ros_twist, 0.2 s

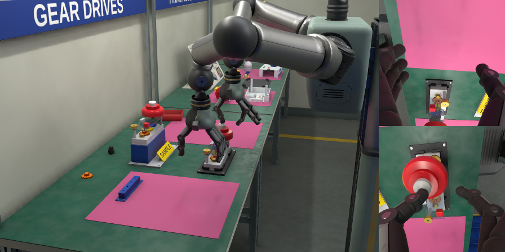R 392 -49 148, 3 0 -100, -100 1 -3, 41, tips 0 -29 144, 23 102 129, 0 29 147, -23 103 129. L 426 262 136, 0 0 -100, 100 0 0, 105, tips 0 62 145, 23 -60 146, 0 -60 147, -23 -60 147. Base. Camera 115 1469 642, 26 -91 -32, -96 -27 -1

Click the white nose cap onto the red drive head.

right_twist: {linear: {x: 0.002, y: 0.000, z: -0.004}, angular: {x: 0.00, y: 0.00, z: 0.00}}
right_gripper: {position: 0.043}
right_thumb: {thumb_x: 0.000, thumb_y: 0.000, thumb_z: 0.000}
right_index: {index_x: 0.000, index_y: 0.000, index_z: 0.000}
right_middle: {middle_x: 0.000, middle_y: 0.000, middle_z: 0.000}
right_ring: {ring_x: 0.000, ring_y: 0.000, ring_z: 0.000}
left_twist: {linear: {x: 0.000, y: 0.000, z: 0.000}, angular: {x: 0.00, y: 0.00, z: 0.00}}
left_gripper: {position: 0.104}
left_thumb: {thumb_x: 0.000, thumb_y: 0.000, thumb_z: 0.000}
left_index: {index_x: 0.000, index_y: 0.000, index_z: 0.000}
left_middle: {middle_x: 0.000, middle_y: 0.000, middle_z: 0.000}
left_ring: {ring_x: 0.000, ring_y: 0.000, ring_z: 0.000}
cmd_vel: {linear: {x: 0.000, y: 0.000}, angular: {z: 0.00}}
